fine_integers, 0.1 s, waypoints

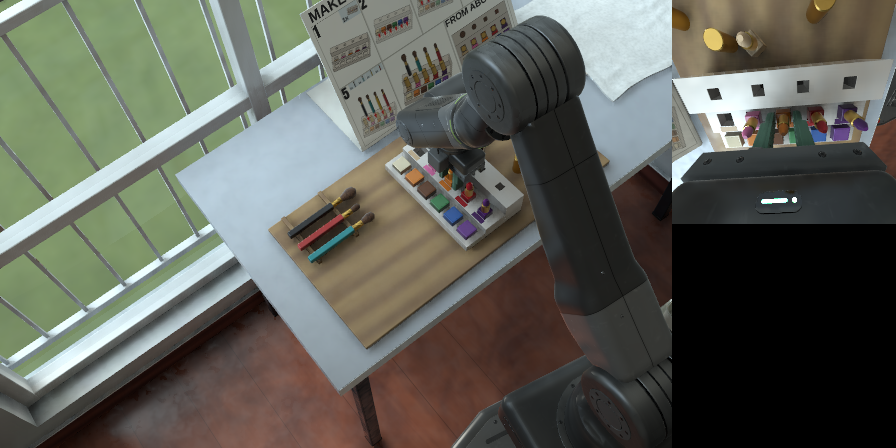R 566 -11 55, 1 0 -100, -98 -22 -1, 25. Base. Camera -56 379 1251, 46 -12 -88, -42 -90 -10
56556,-1127,5467,-24484,19638,-77,2487,0,0,0

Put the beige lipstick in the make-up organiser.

56556,-1127,5867,-24663,19508,4,2487,-19,9,0
